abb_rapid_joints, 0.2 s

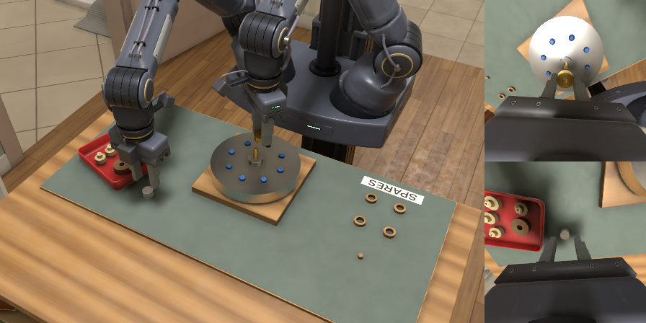R joints -11 52 -1 60 -20 73 19, 607 -134 59, 0 0 -100, 3 100 0, 35. L joints -71 51 -70 91 28 73 142, 447 48 133, 0 1 -100, -61 -79 0, 31. Torso joints 498. Base. Camera 1171 414 822, -63 -36 -69, -49 87 -1
T_ROB_R: MoveAbsJ [-11.4,52.2,-1.3,60.1,-19.6,72.6,18.8], vmax, fine, tool0;
T_ROB_R: g_MoveTo 35.2;
T_ROB_L: MoveAbsJ [-70.5,50.8,-69.8,90.7,27.9,72.7,141.8], vmax, fine, tool0;
T_ROB_L: g_MoveTo 30.8;
Set_torso [498.1];
Set_base [0.0,0.0,0.0];

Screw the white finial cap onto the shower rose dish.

T_ROB_R: MoveAbsJ [-10.8,53.5,-1.5,61.3,-19.8,69.9,18.9], vmax, fine, tool0;
T_ROB_L: MoveAbsJ [-69.0,52.4,-68.4,89.7,29.0,71.8,142.0], vmax, fine, tool0;
T_ROB_L: g_MoveTo 0.0;
Set_base [0.1,0.0,0.0];
